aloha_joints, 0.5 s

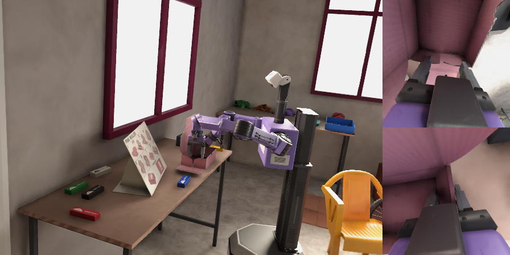R joints 91 29 88 113 -84 -116 136, 512 -65 41, 54 -16 -83, -25 -97 2, 42. L joints 116 34 66 89 -36 -101 -26, 536 156 80, -3 1 -100, -96 27 3, 72. Torso joints 563. Base. Camera 489 2154 731, 4 -97 -23, -99 -7 9
[2.030, 0.596, 1.148, 1.550, -0.620, -1.766, -0.457, 0.76, 1.596, 0.506, 1.532, 1.973, -1.469, -2.021, 2.372, 0.45, 0.563, 0.000, 0.000, 0.000]

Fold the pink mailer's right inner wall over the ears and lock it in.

[2.015, 0.593, 1.143, 1.541, -0.626, -1.760, -0.466, 0.76, 1.583, 0.473, 1.500, 1.940, -1.494, -2.012, 2.371, 0.45, 0.562, 0.000, 0.000, 0.000]
